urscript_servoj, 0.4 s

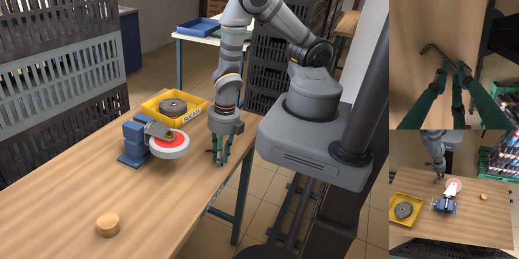R joints 69 -119 45 133 -2 2 -85, 291 62 14, 0 0 -100, -70 -71 0, 24. Torso joints 868. Base. Camera -8 778 649, 41 -73 -55, -86 -50 2
servoj([1.2013, -2.0751, 0.7935, 2.3171, -0.0323, 0.0364, -1.4756])
rq_move(206)
set_torso([0.868])
set_base([0.000, 0.000, 0.0000])

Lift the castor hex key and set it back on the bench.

servoj([1.2052, -2.0787, 0.7972, 2.3148, -0.0369, 0.0345, -1.4703])
rq_move(195)
